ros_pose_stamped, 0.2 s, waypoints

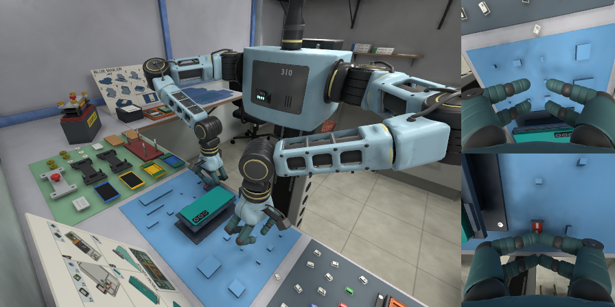R 322 -104 13, -1 0 -100, 4 -100 0, 0, tips 19 -6 109, 19 7 109, -19 7 109, -19 -6 109. L 435 167 67, -1 0 -100, 99 -17 -1, 19, tips 19 18 110, 19 -18 109, -19 -18 109, -19 18 109. Base. Camera 725 354 506, -64 -57 -52, -67 74 0
right_pose: {position: {x: 0.3219, y: -0.1040, z: 0.0130}, orientation: {x: 1.000, y: 0.021, z: -0.003, w: 0.002}}
right_gripper: {position: 0.0000}
right_thumb: {thumb_x: 0.0186, thumb_y: -0.0057, thumb_z: 0.1089}
right_index: {index_x: 0.0186, index_y: 0.0068, index_z: 0.1090}
right_middle: {middle_x: -0.0186, middle_y: 0.0066, middle_z: 0.1089}
right_ring: {ring_x: -0.0186, ring_y: -0.0061, ring_z: 0.1088}
left_pose: {position: {x: 0.4349, y: 0.1667, z: 0.0670}, orientation: {x: -0.765, y: -0.644, z: 0.004, w: 0.003}}
left_gripper: {position: 0.0189}
left_thumb: {thumb_x: 0.0186, thumb_y: 0.0175, thumb_z: 0.1095}
left_index: {index_x: 0.0186, index_y: -0.0176, index_z: 0.1094}
left_middle: {middle_x: -0.0186, middle_y: -0.0176, middle_z: 0.1094}
left_ring: {ring_x: -0.0186, ring_y: 0.0176, ring_z: 0.1094}
base: {forward: 0.0000, left: 0.0000, turn_left: 0.000}

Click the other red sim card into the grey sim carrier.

right_pose: {position: {x: 0.3215, y: -0.1042, z: 0.0076}, orientation: {x: 1.000, y: 0.021, z: -0.003, w: 0.001}}
right_thumb: {thumb_x: 0.0186, thumb_y: -0.0034, thumb_z: 0.1076}
right_index: {index_x: 0.0186, index_y: 0.0043, index_z: 0.1076}
right_middle: {middle_x: -0.0186, middle_y: 0.0034, middle_z: 0.1074}
right_ring: {ring_x: -0.0186, ring_y: -0.0030, ring_z: 0.1073}
left_pose: {position: {x: 0.4348, y: 0.1666, z: 0.0670}, orientation: {x: -0.765, y: -0.644, z: 0.004, w: 0.003}}
left_gripper: {position: 0.0190}
left_thumb: {thumb_x: 0.0186, thumb_y: 0.0176, thumb_z: 0.1095}
left_index: {index_x: 0.0186, index_y: -0.0177, index_z: 0.1093}
left_middle: {middle_x: -0.0186, middle_y: -0.0177, middle_z: 0.1093}
left_ring: {ring_x: -0.0186, ring_y: 0.0176, ring_z: 0.1093}
base: {forward: 0.0000, left: -0.0002, turn_left: 0.000}
